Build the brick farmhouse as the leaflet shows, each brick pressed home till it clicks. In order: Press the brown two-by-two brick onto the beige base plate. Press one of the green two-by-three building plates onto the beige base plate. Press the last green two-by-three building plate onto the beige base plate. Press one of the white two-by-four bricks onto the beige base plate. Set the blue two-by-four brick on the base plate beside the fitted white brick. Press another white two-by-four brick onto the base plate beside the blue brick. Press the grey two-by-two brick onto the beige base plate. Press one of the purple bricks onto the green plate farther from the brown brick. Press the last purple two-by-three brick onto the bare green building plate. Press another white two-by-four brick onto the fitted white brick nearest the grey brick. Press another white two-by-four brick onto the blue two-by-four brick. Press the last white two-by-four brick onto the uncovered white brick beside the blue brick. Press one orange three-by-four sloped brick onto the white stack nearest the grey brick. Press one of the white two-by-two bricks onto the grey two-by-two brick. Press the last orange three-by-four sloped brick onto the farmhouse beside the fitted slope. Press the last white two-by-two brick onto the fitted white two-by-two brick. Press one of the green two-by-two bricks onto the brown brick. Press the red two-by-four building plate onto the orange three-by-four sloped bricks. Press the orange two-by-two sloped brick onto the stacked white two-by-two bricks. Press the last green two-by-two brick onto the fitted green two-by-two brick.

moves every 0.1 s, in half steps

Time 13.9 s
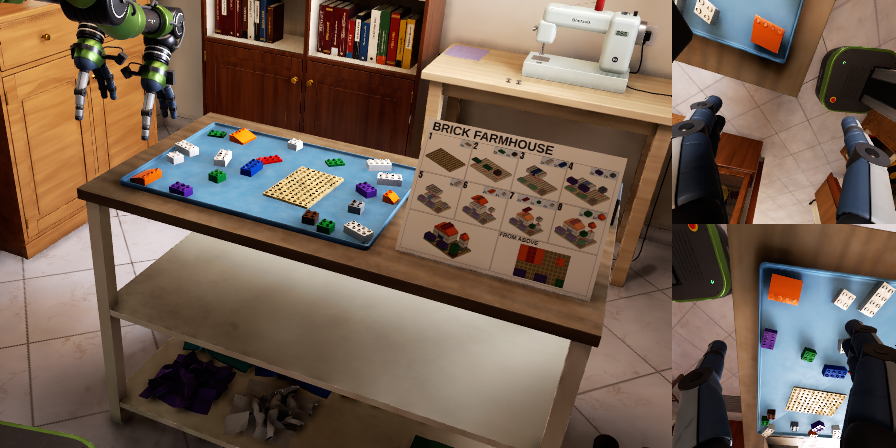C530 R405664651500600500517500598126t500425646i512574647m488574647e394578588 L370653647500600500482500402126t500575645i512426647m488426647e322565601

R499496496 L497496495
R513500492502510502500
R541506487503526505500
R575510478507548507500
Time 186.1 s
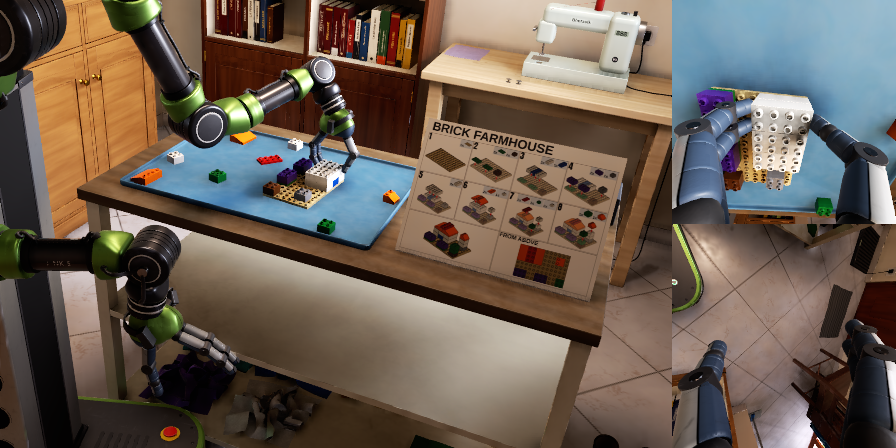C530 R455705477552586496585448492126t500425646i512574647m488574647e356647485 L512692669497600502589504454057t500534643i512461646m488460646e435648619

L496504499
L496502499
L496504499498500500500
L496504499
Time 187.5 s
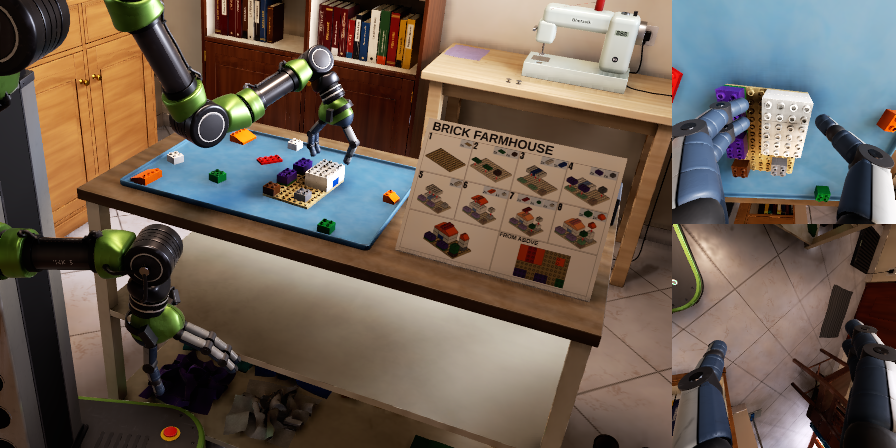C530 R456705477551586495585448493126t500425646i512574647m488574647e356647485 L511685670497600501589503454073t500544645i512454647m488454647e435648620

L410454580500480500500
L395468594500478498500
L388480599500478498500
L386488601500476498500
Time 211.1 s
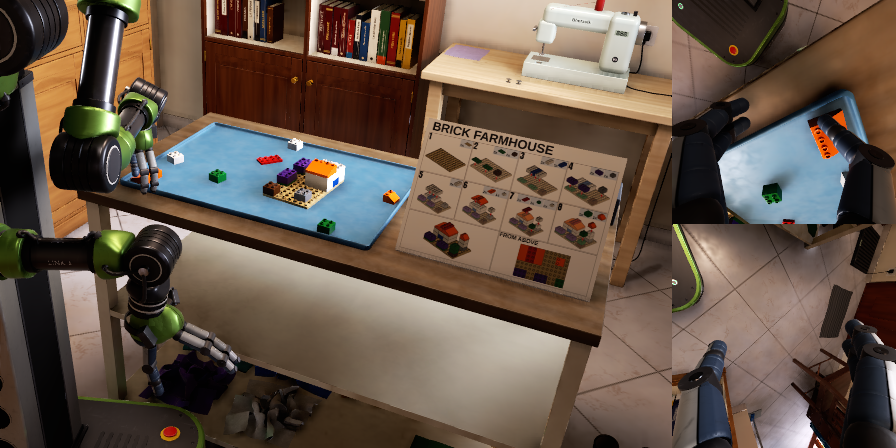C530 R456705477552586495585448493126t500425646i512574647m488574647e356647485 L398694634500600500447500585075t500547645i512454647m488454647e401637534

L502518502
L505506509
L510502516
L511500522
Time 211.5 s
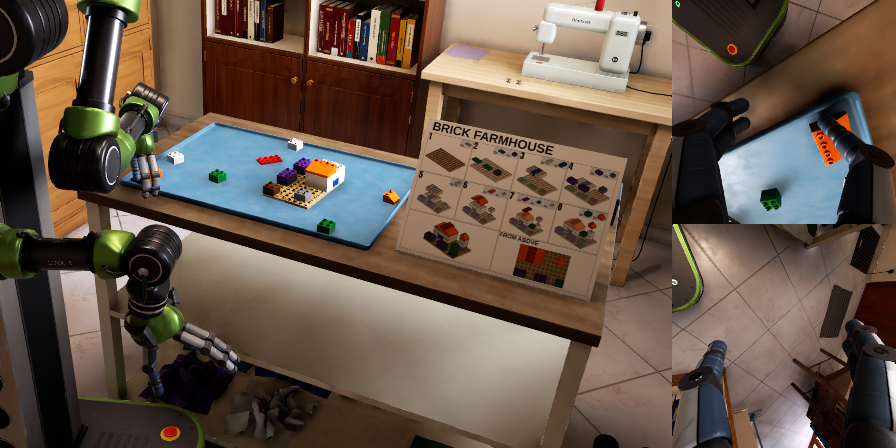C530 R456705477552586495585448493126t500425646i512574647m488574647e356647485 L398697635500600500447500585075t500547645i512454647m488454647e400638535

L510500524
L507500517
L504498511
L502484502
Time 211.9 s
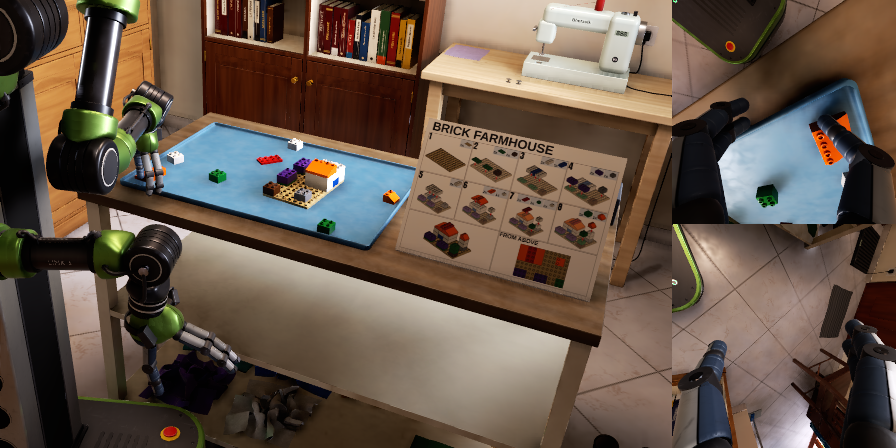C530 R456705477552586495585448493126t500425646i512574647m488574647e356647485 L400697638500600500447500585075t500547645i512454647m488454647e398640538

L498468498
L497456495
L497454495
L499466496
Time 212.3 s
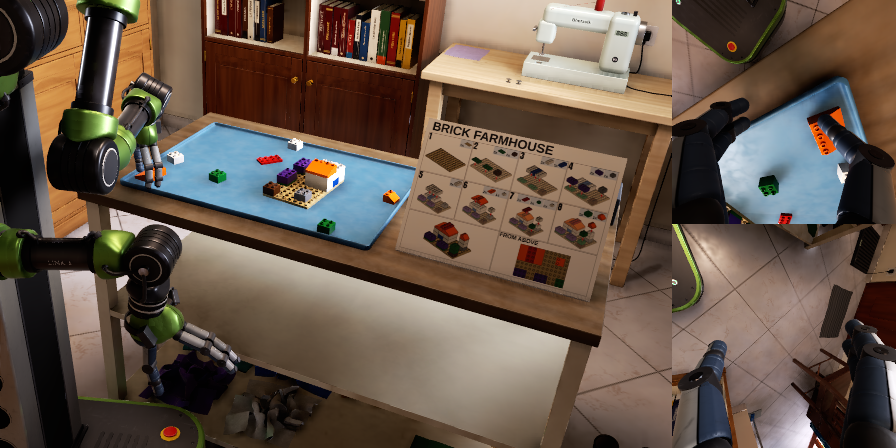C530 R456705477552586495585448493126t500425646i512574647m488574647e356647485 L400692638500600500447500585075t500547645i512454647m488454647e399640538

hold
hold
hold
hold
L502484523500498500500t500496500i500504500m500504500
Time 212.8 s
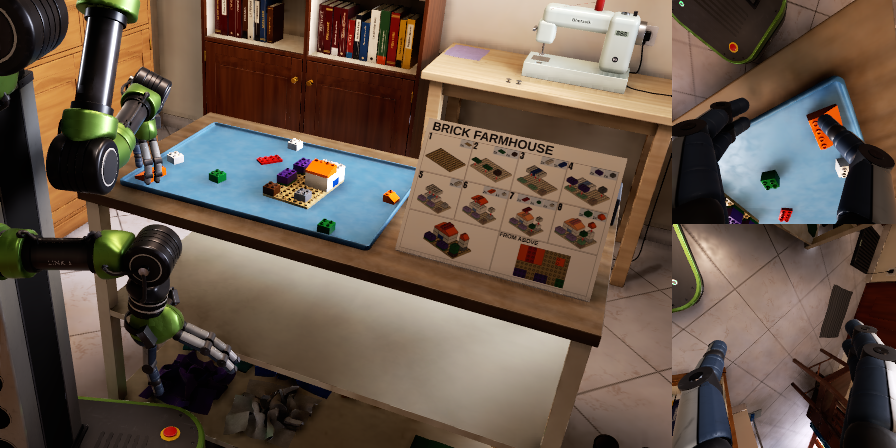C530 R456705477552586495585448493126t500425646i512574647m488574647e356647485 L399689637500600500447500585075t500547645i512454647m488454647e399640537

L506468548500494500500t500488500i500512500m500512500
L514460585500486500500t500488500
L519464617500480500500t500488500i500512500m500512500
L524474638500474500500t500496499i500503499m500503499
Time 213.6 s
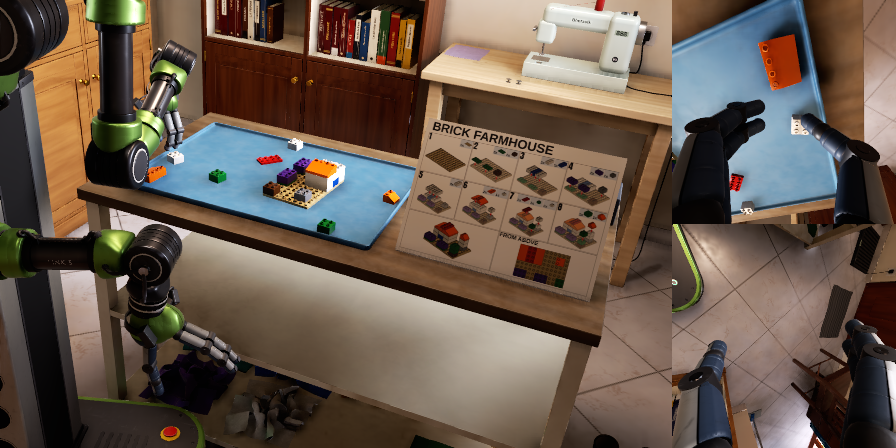C530 R456704477552586495585448493126t500425646i512574647m488574647e356647486 L405682671500600500429500571038t500527644i512471646m488472646e403657579

L515524592500478500500t500504501
L509522554500486500500
hold
L501504508i500499500
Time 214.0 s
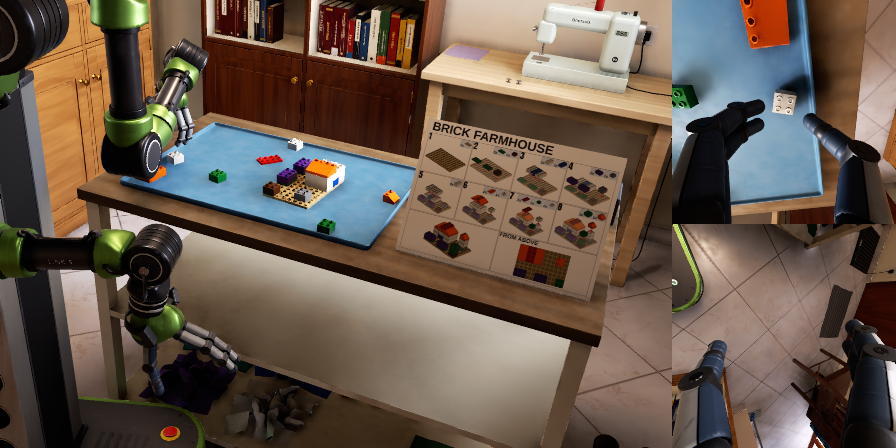C530 R456704477552586495585448493126t500425646i512574647m488574647e356647485 L408686682500600499423500564042t500530645i512471646m488471647e405657592

hold
hold
hold
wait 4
L501498496 B499500500
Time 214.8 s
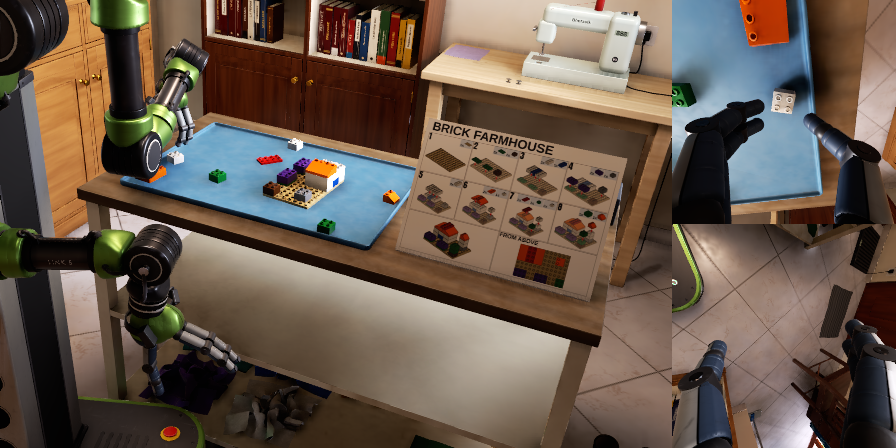C530 R456705477552586495585448493126t500425646i512574647m488574647e356647485 L408686683500600500423500563043t500531645i512470646m488470647e405657592

L505498495 B497501500
L512498492 B494503500
L518498491 B491504500
L524500490 B489505500
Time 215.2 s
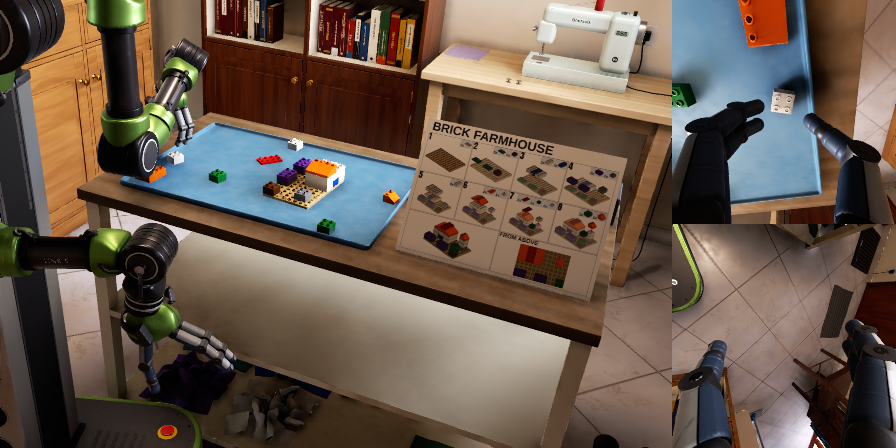C530 R453705479551586495585448493126t500425646i512574647m488574647e354647487 L407686683500600500423500563043t500531645i512470646m488470647e403657592

L527500486 B488505500
L531500483 B487506500
L533500483 B486505500
L533500483 B487505500
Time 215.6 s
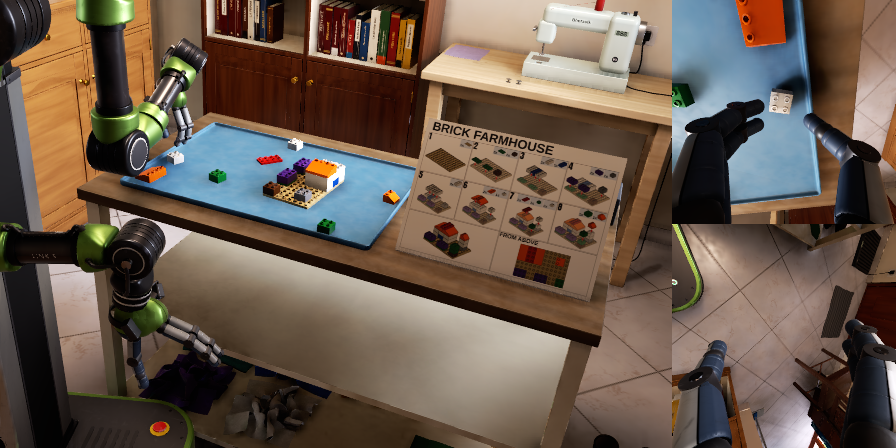C530 R448705481551586495585448493126t500425646i512574647m488574647e349647489 L407686683500600500423500563043t500531645i512470646m488470647e397657594

L529500485 B489504500
L525498486 B491504500
L520500491 B494503500
L513498494
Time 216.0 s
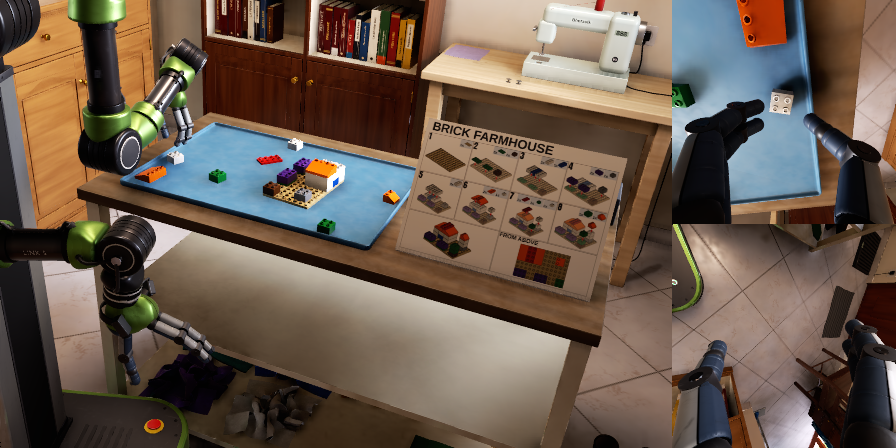C530 R444704483552586495585448493126t500425646i512574647m488574647e345647491 L407686683500600500423500563043t500531645i512470646m488470647e393657595

hold
hold
hold
hold
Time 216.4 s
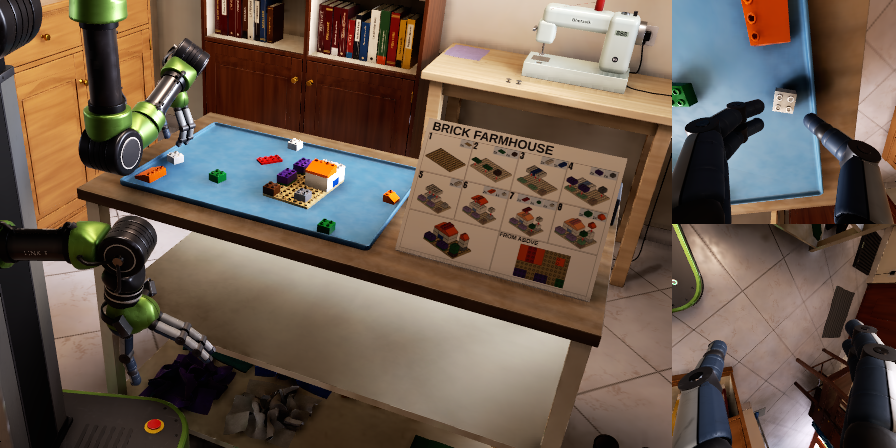C530 R445705483551586495585448493126t500425646i512574647m488574647e345647491 L408686683500600500423500563043t500531645i512470646m488470647e393657595

L498500500
hold
hold
hold
L500514498500508500500
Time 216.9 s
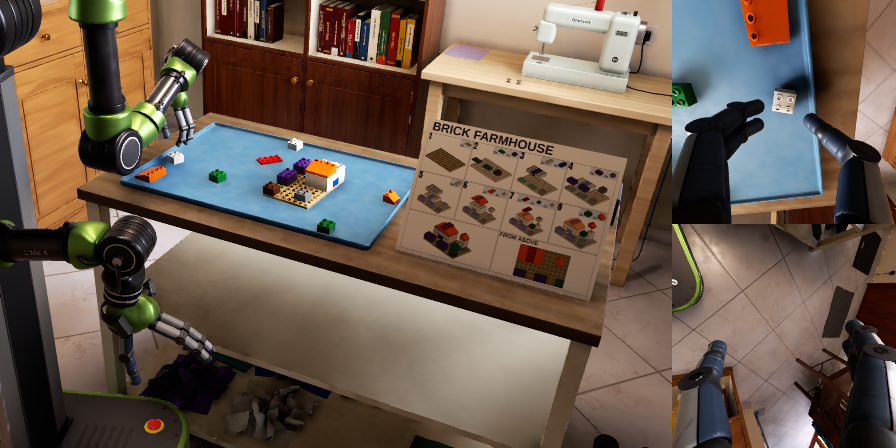C530 R444705483551586495585448493126t500425646i512574647m488574647e345647491 L408686683500600500423500563043t500531645i512470646m488470647e393657595

L498526498500514500500
L498526498
hold
hold
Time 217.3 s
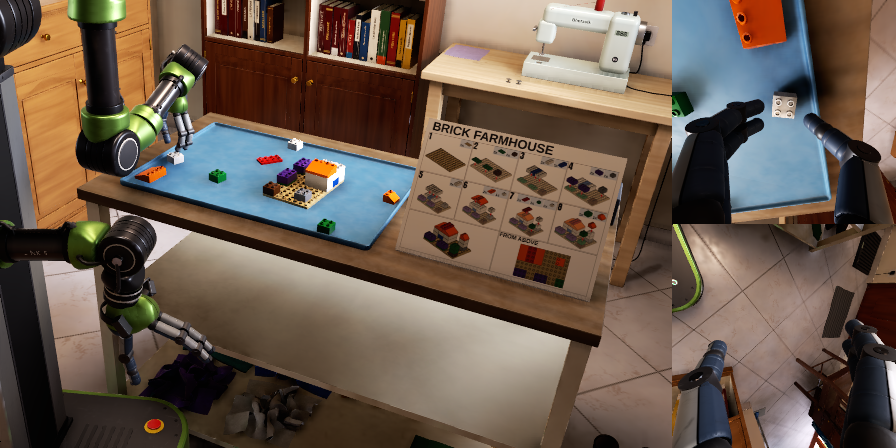C530 R444705483552586495585448493126t500425646i512574647m488574647e345647491 L408689683500600500426500568043t500531645i512470646m488470647e392657593

hold
hold
L500520500502502500500
L500538498
L500550498
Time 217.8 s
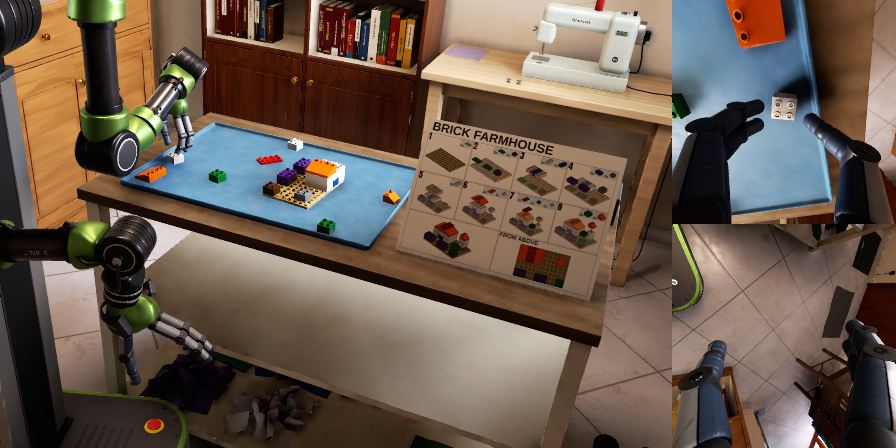C530 R444705483552586495585448493126t500425646i512574647m488574647e345647491 L408692683500600500427500568043t500531645i512470646m488470647e392657592

L498544498
L498530500
hold
hold
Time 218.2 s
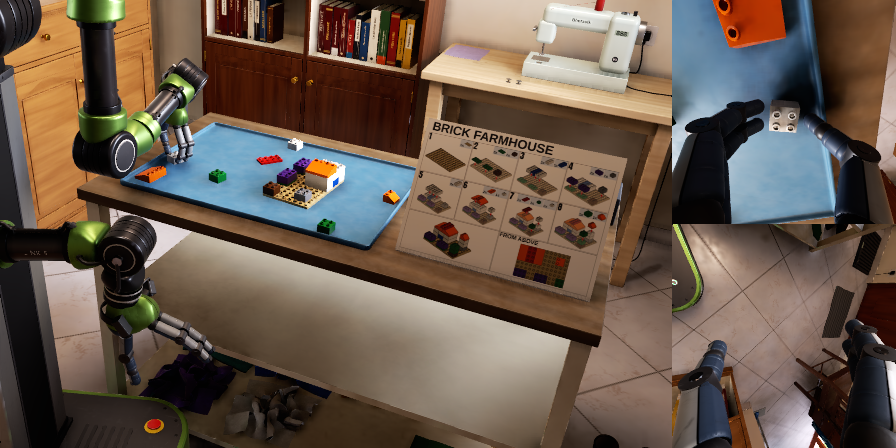C530 R444705483552586495585448493126t500425646i512574647m488574647e345647491 L408698683500600500427500568043t500531645i512470646m488470647e391657591

hold
hold
Lt500496500i500504500m500504500
Li500505500m500505500
Lt500495500m500505500
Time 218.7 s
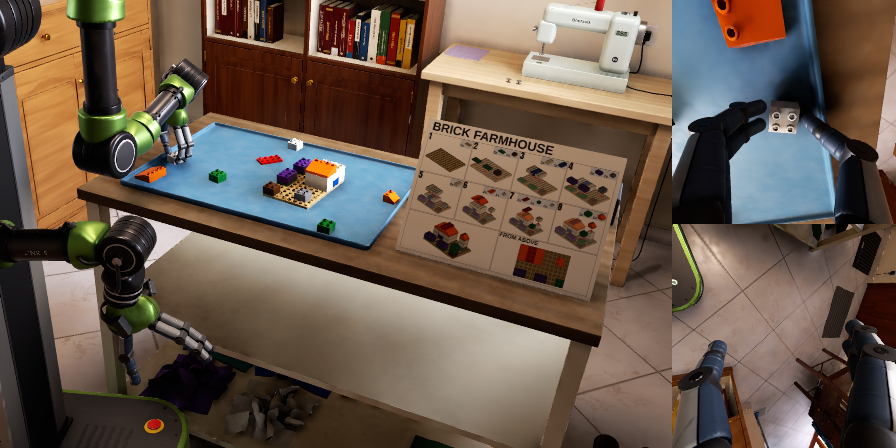C530 R444705483552586495585448493126t500425646i512574647m488574647e345647491 L408698683500600500427500568038t500528645i512473646m488473647e391657591

Lt500496500i500505500m500505500
Lt500496500i500505500m500505500
Lt500496500i500505500m500505500
Lt500496500i500505500m500505500
Lt500495499i500504499m500504499
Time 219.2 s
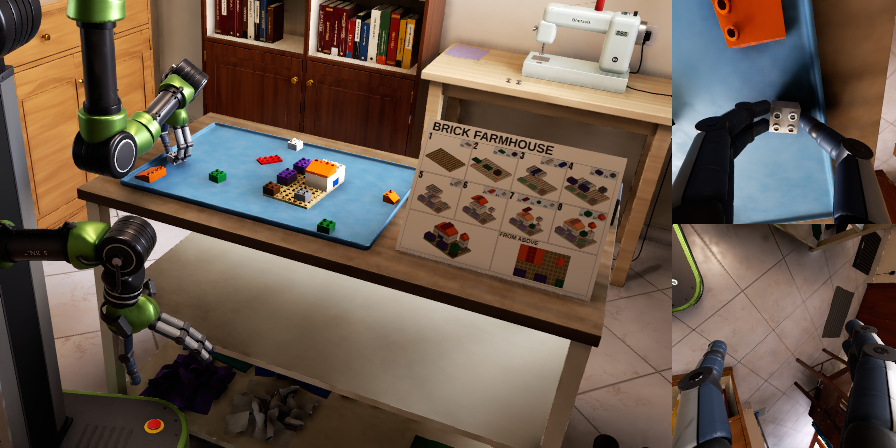C530 R444705483552586495585448493126t500425646i512574647m488574647e345647491 L408698682500600500427500568028t500524646i512478647m488478647e391657591

Lt500484494i500512496m500513496
Lt500474488i500520492m500521492
L500496498502500500500t500471485i500523490m500523490
L507480497511496498500t500472486i500524490m500525489
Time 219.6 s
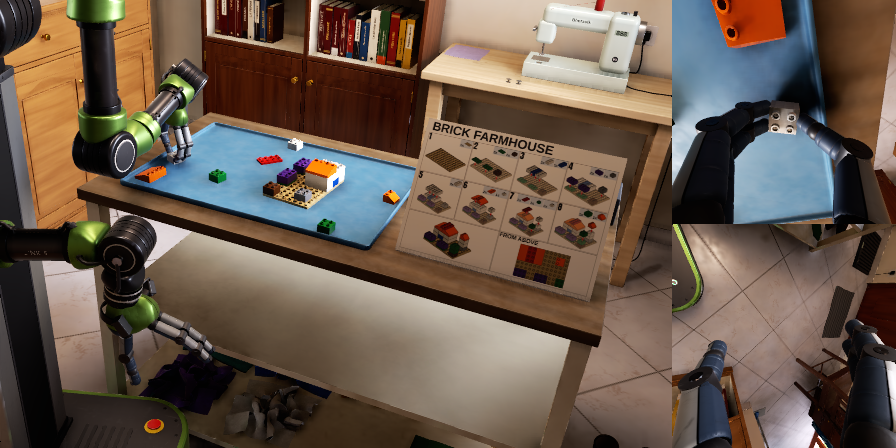C530 R444705483552586495585448493126t500425646i512574647m488574647e345647491 L408698682500600501427499568025t500521644i512479646m488479647e391657591

L515464494525490494500t500473487
L540456488543470483500t500473488i500525490
L568456483556448471500
L591462479556430457500
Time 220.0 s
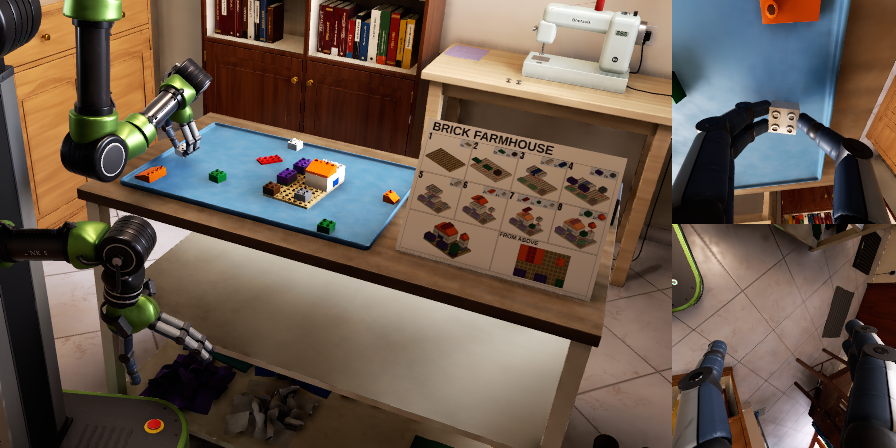C530 R444705483552586495585448493126t500425646i512574647m488574647e345647491 L415691681507597524416493554025t500521644i512479646m488479647e388656585

L601468476548420445500
L608474475534416433500
L608478473521416424500
L607482469505418420500
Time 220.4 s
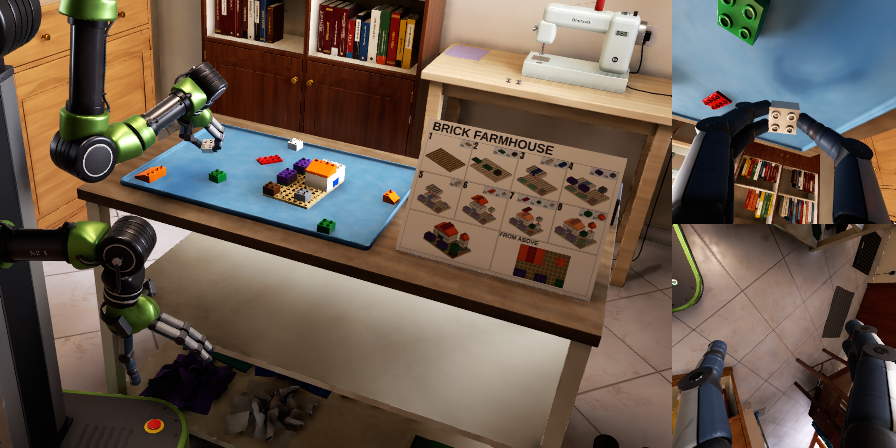C530 R444705483552586495585448493126t500425646i512574647m488574647e345647491 L432687678523584548403520513025t500521644i512479646m488479647e383656584

L605484467492420415500
L603484464480422415500
L602486462467424415500
L598488460459426420500
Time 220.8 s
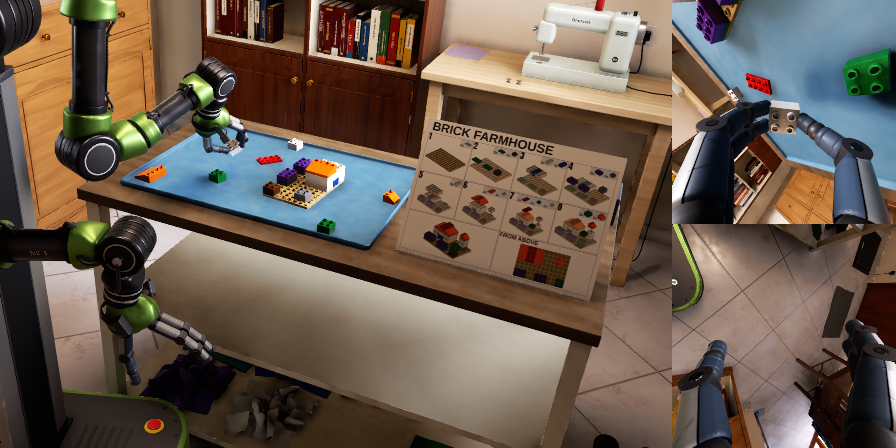C530 R444705483552586495585448493126t500425646i512574647m488574647e345647491 L449684672538575554425559471025t500521644i512479646m488479647e384656587

L596490457450428423500
L593490455441428427500
L591492452436428433500
L587492450429426440500
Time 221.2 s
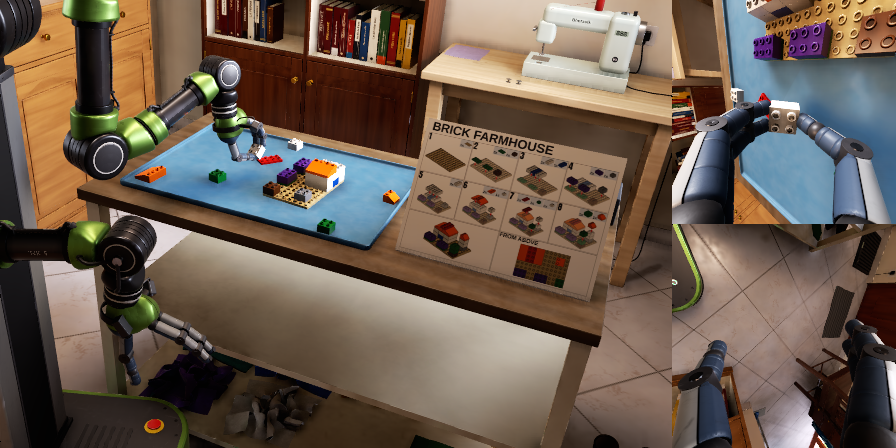C530 R444705483551586495585448493126t500425646i512574647m488574647e345647491 L462683666545574549463566434025t500521644i512479646m488479647e387657590

L586492447425424449500
L584492445422422457500
L583494443420418466500
L579496440423416477500
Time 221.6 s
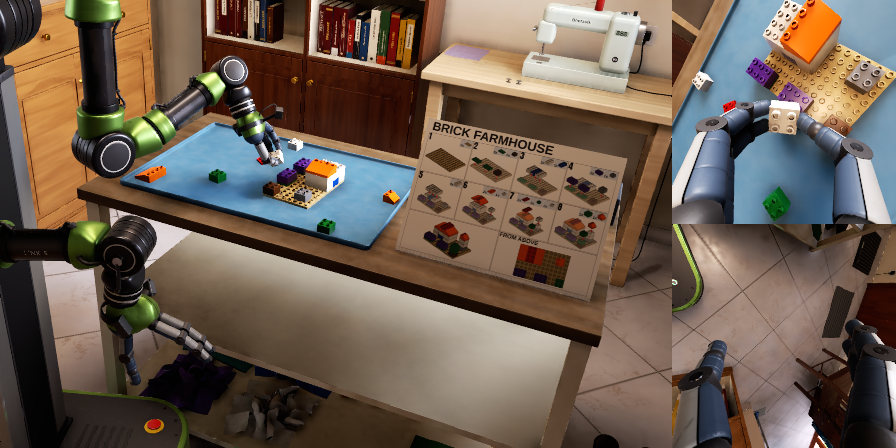C530 R444705483551586495585448493126t500425646i512574647m488574647e345647491 L476683656545582536517532407025t500521644i512479646m488479647e390657593

L575498438423412487500
L571500437427410500500
L569504437431408511500
L565508436439408524500
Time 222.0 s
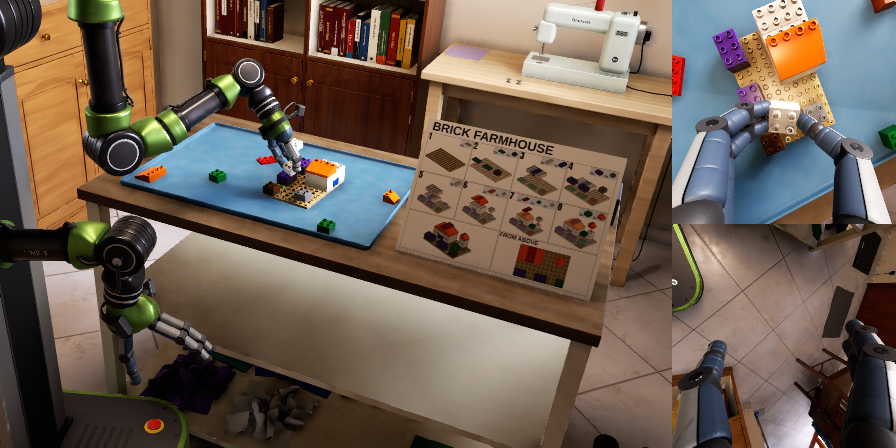C530 R444705483551586495585448493126t500425646i512574647m488574647e345647491 L487683645529593521561498421025t500521644i512479646m488479647e394657598

L561514439445414536500
L547518451459430542500t500474488
L532520465471450542500
L518516479483470532500
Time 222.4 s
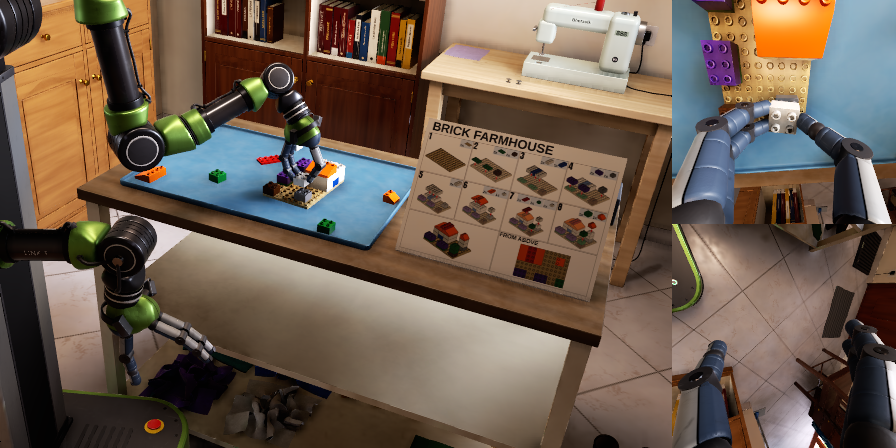C530 R445705483551586495585448493126t500425646i512574647m488574647e345647491 L494687638502600505586501449025t500521644i512479646m488479647e404657603

L508510489490484521500
hold
L498500498497498504500
hold
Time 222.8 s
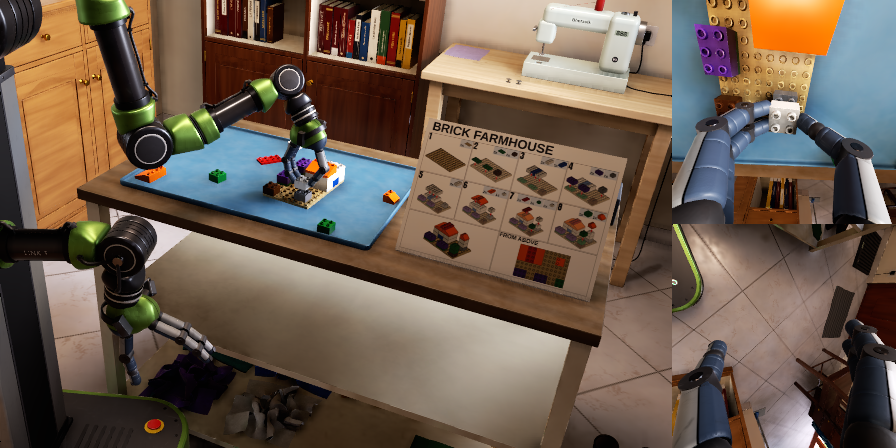C530 R445705483551586495585448493126t500425646i512574647m488574647e345647491 L495688637496600502588505453025t500521644i512479646m488479647e408656605

hold
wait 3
L500498502
L501500504
L501508506498498500500
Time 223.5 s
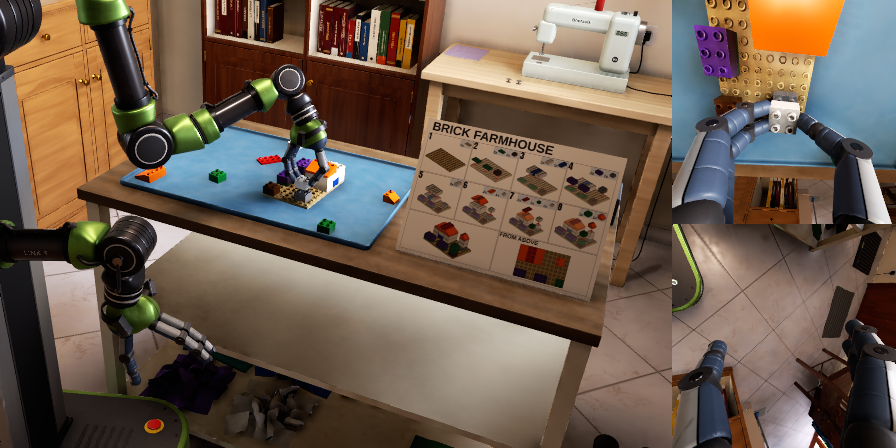C530 R445705483551586495585448493126t500425646i512574647m488574647e345647491 L495688637496600502588505453025t500521644i512479646m488479647e409656605

L499514504
L497516504
L495514503500500500500t500474489i500525489m500526489
L497510504
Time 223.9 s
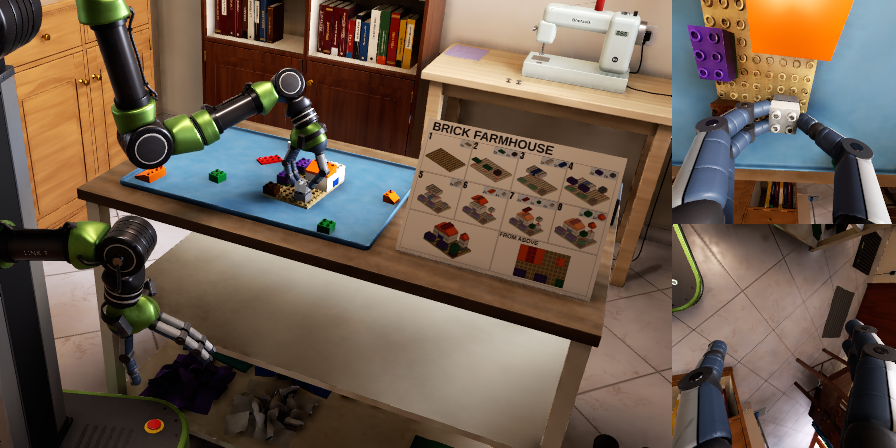C530 R445705483551586495585448493126t500425646i512574647m488574647e345647491 L495690638496600501589504454025t500521644i512479646m488479647e408656605

L502506502
L504502499
L505502493
L499502492
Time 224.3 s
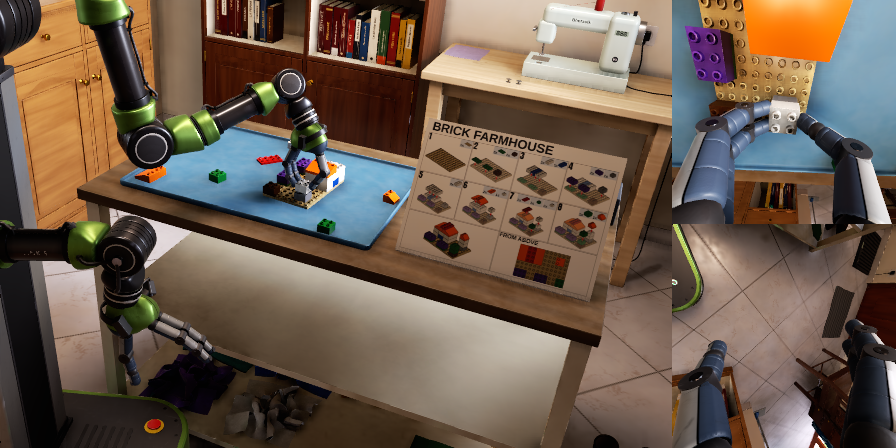C530 R444705483552586495585448493126t500425646i512574647m488574647e345647491 L495691638496600501589505454025t500521644i512479646m488479646e409656606

L493502493
L490502496
L490502500
L497502504
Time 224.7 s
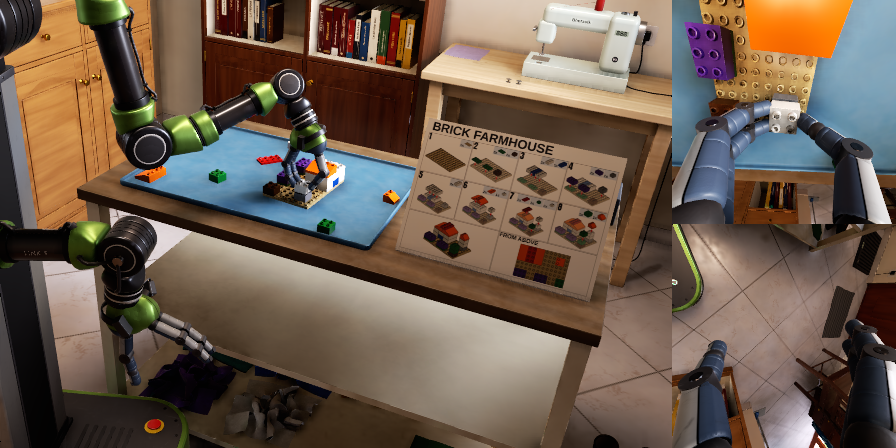C530 R445705483551586495585448493126t500425646i512574647m488574647e345647491 L495691637496600501589504454025t500521644i512479646m488479646e408656605

L503502505
L504504503
L500504500
L500510498
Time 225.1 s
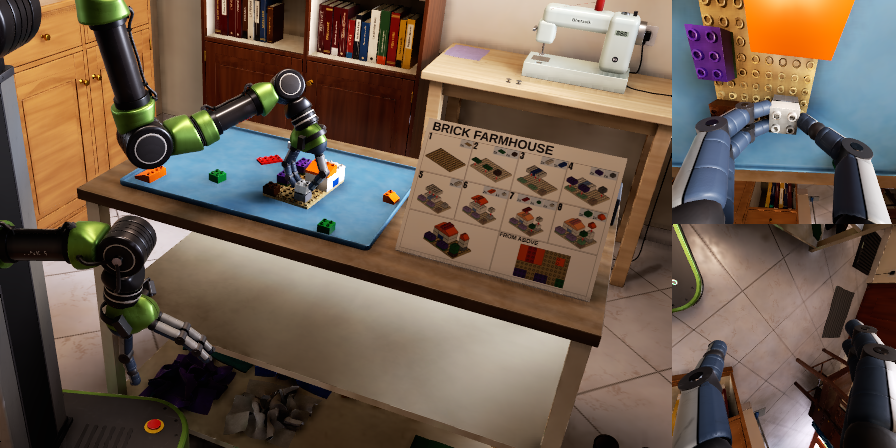C530 R444705483552586495585448493126t500425646i512574647m488574647e345647491 L495691637495600501588505454025t500521644i512479646m488479646e408656605

L500516500
L500522500
L498526500
hold
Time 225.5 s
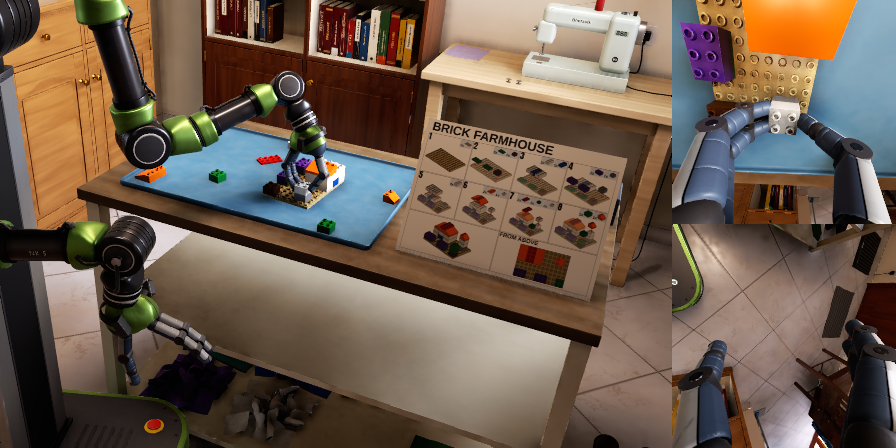C530 R444705483552586495585448493126t500425646i512574647m488574647e345647491 L495692637496600502589504454025t500521644i512479646m488479646e408656605

L500522500t500472487i500523491m500524491
hold
L500520500
L498512500
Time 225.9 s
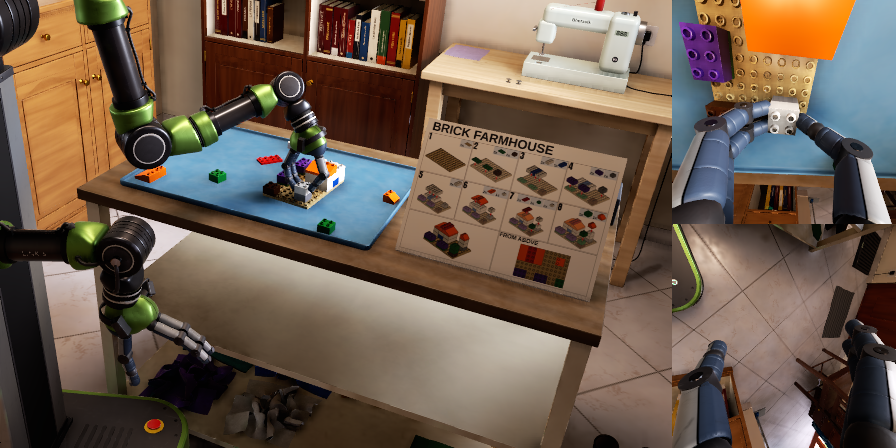C530 R444705483552586495585448492126t500425646i512574647m488574647e345647491 L495692637496600502589504454025t500520643i512478646m488478646e408656605

L498506500
L498504500
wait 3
L498502500t500486495i500513496m500513496
L500498500t500499500i500501500m500501500
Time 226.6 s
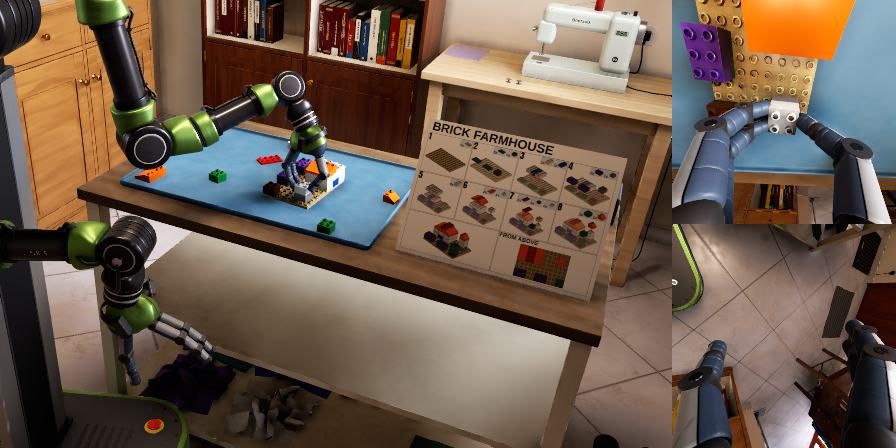C530 R444705483552586495585448493126t500425646i512574647m488574647e345647491 L495692637496600501588505454025t500521644i512478646m488478647e408656605

L500496500t500501500i500499500m500499500
L500490500t500502500i500497500m500497500
L498470500t500503500i500497500m500497500
L490446500500498498500t500509501i500492500m500491500
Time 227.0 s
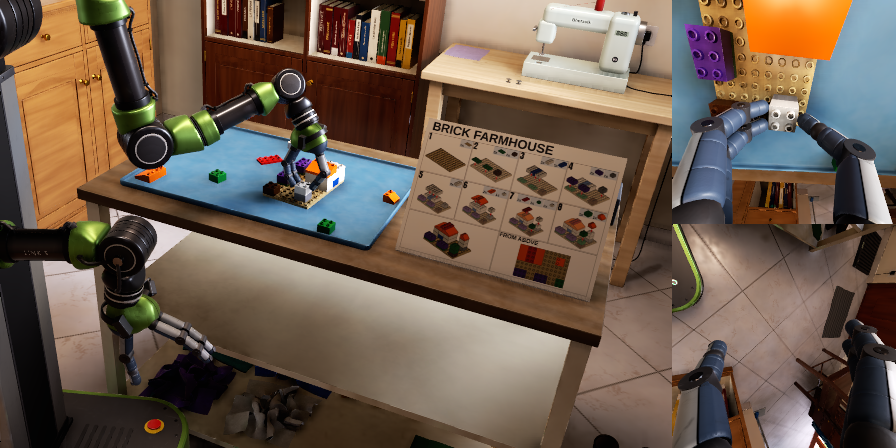C530 R445705483551586495585448493126t500425646i512574647m488574647e345647491 L495690637495600501589505454032t500524644i512475646m488475647e408656605

L454436509502488498500t500518501i500484500m500484500
L414440516502476498500t500521501i500481500m500481500
L377456522500466498500i500485500
L358468525500458498500t500509500
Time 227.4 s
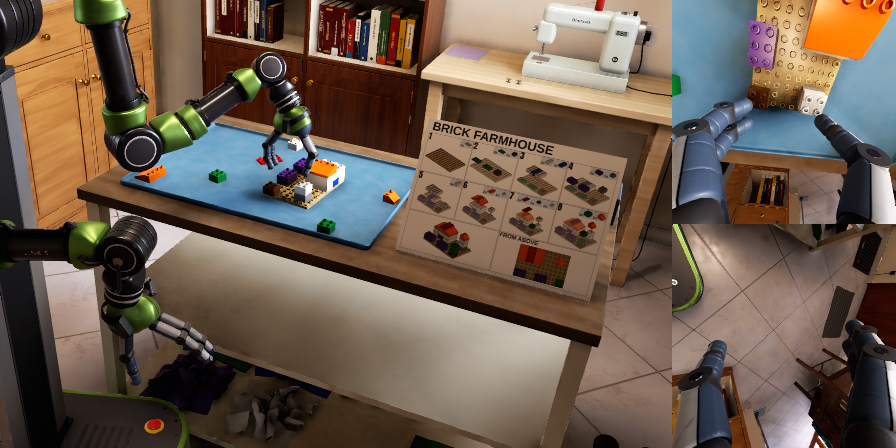C530 R445705483551586495585448493126t500425646i512574647m488574647e345647491 L485681640497600502593504463068t500543645i512458647m488458647e403657603

L349480528500452498500
L347488529502448498500
L347496529502444498500
L347500527502442500500
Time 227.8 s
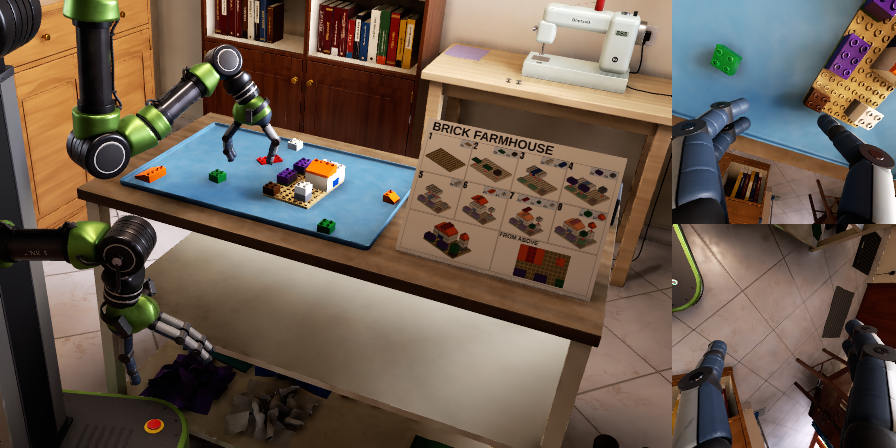C530 R444705483551586495585448493126t500425646i512574647m488574647e345647491 L462679645498600501599502489075t500547645i512455647m488455647e388657592

L347502527500436500500
L347506529500432500500
L349508530500426498500
L349512530502422498500
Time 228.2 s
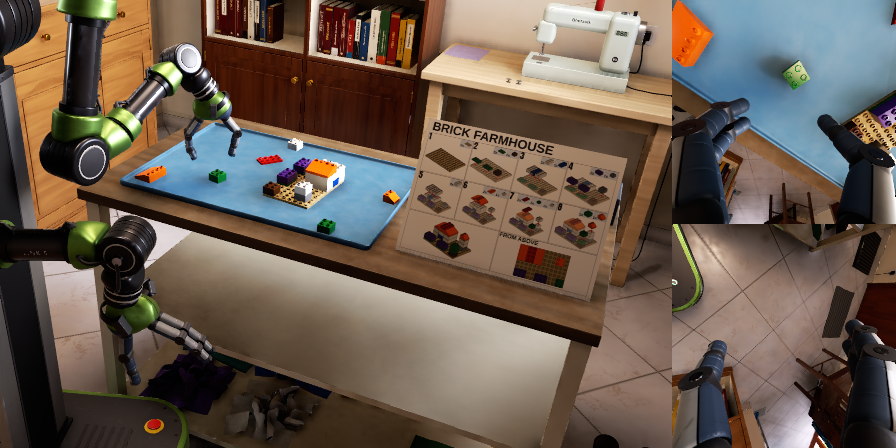C530 R444705483552586495585448493126t500425646i512574647m488574647e345647491 L435680650499600500596501529075t500547645i512455647m488455647e381654575

L349516530502416500500
L349520530502414500500
L349526530500410500500
L355534529500412500500
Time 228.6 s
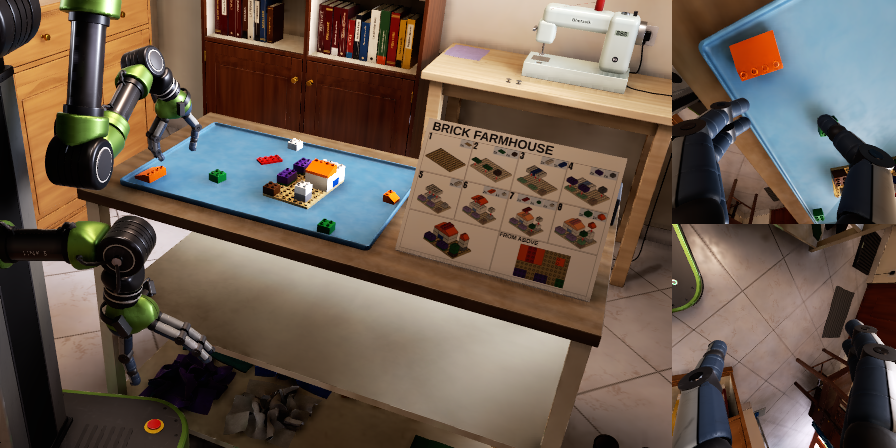C530 R444705483552586495585448493126t500425646i512574647m488574647e345647491 L414682654501600500576500565075t500547645i512455647m488455647e389650561

L378542524500424500500
L408544519500444502500
L441536511500466502500
hold
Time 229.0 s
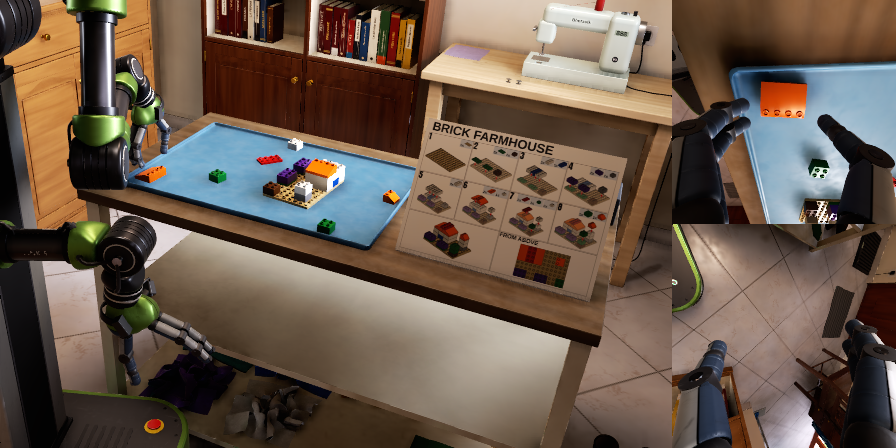C530 R444705483552586495585448493126t500425646i512574647m488574647e345647491 L398688658501600500549500587075t500547645i512455647m488455647e399649559

hold
hold
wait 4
L500500502
L499500504
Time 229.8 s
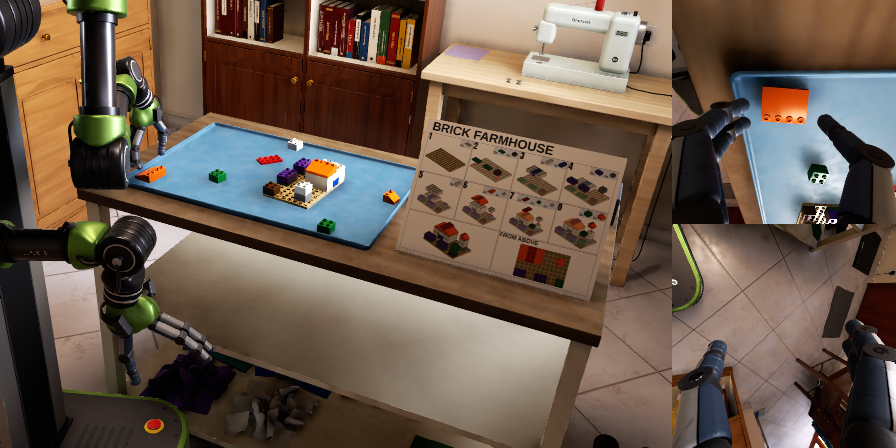C530 R444705483552586495585448493126t500425646i512574647m488574647e345647491 L397689658500600500547500588075t500547645i512455647m488455647e399649558

hold
L500500502
hold
hold
L500514500500498500500
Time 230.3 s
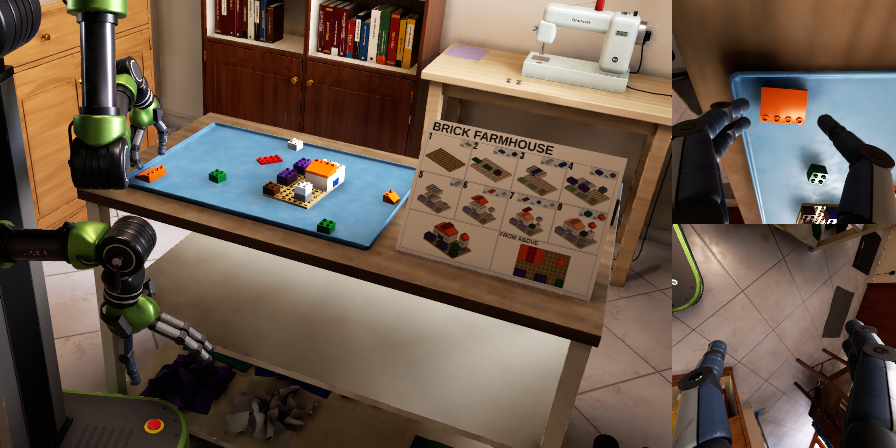C530 R444705483552586495585448493126t500425646i512574647m488574647e345647491 L397689658500600500547500588075t500547645i512455647m488455647e399649559

L502528498
L502542498
L502548498500498500500
L500544500
